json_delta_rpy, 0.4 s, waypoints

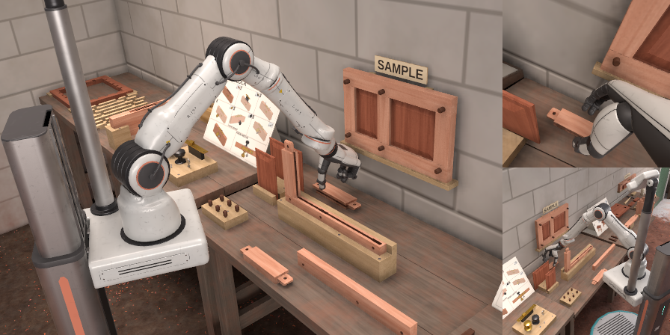R 679 335 79, -11 25 -96, 93 37 -1, 67, tips 21 22 177, 33 110 178, 9 110 178, -14 57 93, -31 55 85. Base. Camera 100 -1293 1044, 16 87 -46, 97 -23 -10

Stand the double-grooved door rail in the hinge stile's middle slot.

{"arm": {"position": {"x": 11.9, "y": 1.5, "z": -13.9}, "rotation": {"roll": 0.2, "pitch": -0.8, "yaw": -1.3}, "thumb": {"thumb_x": 0.1, "thumb_y": -0.4, "thumb_z": 0.0}, "ring": {"ring_x": 0.0, "ring_y": 0.0, "ring_z": -0.1}, "little": {"little_x": 0.4, "little_y": 0.8, "little_z": -0.5}}, "base": {"forward": 0.0, "left": 0.1, "turn_left": 0.0}}
